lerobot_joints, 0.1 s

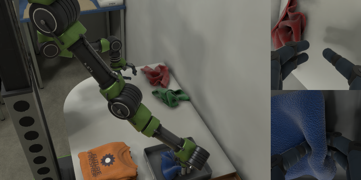R joints 38 31 31 36 -95 45, 486 -435 33, 0 13 -99, 0 -99 -13, 3, tips 0 -9 142, 12 10 144, -12 12 145. L joints 6 -13 98 11 -86 0, 459 215 83, 64 -8 -76, -76 -20 -62, 22, tips 0 20 146, 12 -19 147, -12 -19 147. Torso joints 777. Base. Camera 61 -1103 1152, 23 72 -65, 95 -30 0
{"right_j1.pos": 37.8, "right_j2.pos": 31.3, "right_j3.pos": 30.8, "right_j4.pos": 35.9, "right_j5.pos": -94.9, "right_j6.pos": 44.8, "right_grip.pos": 2, "right_thumb_x.pos": 0.0, "right_thumb_y.pos": -9.0, "right_thumb_z.pos": 141.6, "right_index_x.pos": 11.5, "right_index_y.pos": 10.4, "right_index_z.pos": 144.1, "right_middle_x.pos": -11.5, "right_middle_y.pos": 11.6, "right_middle_z.pos": 144.7, "left_j1.pos": 5.5, "left_j2.pos": -13.2, "left_j3.pos": 98.2, "left_j4.pos": 11.2, "left_j5.pos": -85.8, "left_j6.pos": -0.2, "left_grip.pos": 17, "left_thumb_x.pos": 0.0, "left_thumb_y.pos": 19.8, "left_thumb_z.pos": 146.0, "left_index_x.pos": 11.5, "left_index_y.pos": -18.9, "left_index_z.pos": 146.7, "left_middle_x.pos": -11.5, "left_middle_y.pos": -19.1, "left_middle_z.pos": 146.8, "t1.pos": 777.2, "forward.pos": 0.0, "left.pos": 0.0, "turn_left.pos": 0.0}

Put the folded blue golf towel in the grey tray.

{"right_j1.pos": 37.8, "right_j2.pos": 31.1, "right_j3.pos": 31.4, "right_j4.pos": 36.0, "right_j5.pos": -95.2, "right_j6.pos": 45.0, "right_grip.pos": 0, "right_thumb_x.pos": 0.0, "right_thumb_y.pos": 9.5, "right_thumb_z.pos": 131.6, "right_index_x.pos": 11.5, "right_index_y.pos": -4.6, "right_index_z.pos": 137.6, "right_middle_x.pos": -11.5, "right_middle_y.pos": -5.4, "right_middle_z.pos": 137.2, "left_j1.pos": 5.5, "left_j2.pos": -13.2, "left_j3.pos": 98.2, "left_j4.pos": 11.2, "left_j5.pos": -85.8, "left_j6.pos": -0.2, "left_grip.pos": 17, "left_thumb_x.pos": 0.0, "left_thumb_y.pos": 19.9, "left_thumb_z.pos": 145.9, "left_index_x.pos": 11.5, "left_index_y.pos": -19.4, "left_index_z.pos": 146.7, "left_middle_x.pos": -11.5, "left_middle_y.pos": -19.2, "left_middle_z.pos": 146.7, "t1.pos": 777.2, "forward.pos": 0.0, "left.pos": 0.0, "turn_left.pos": 0.0}
